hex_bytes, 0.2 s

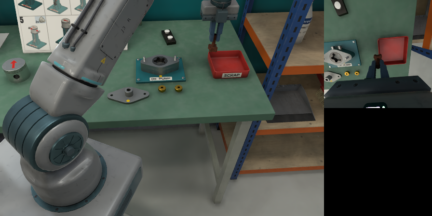R 183 488 798, 0 100 -1, 100 0 7, 11. Base. Camera 625, 0 73 69, 100 0 0

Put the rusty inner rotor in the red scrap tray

7FEA2188D800800800FF4800800800
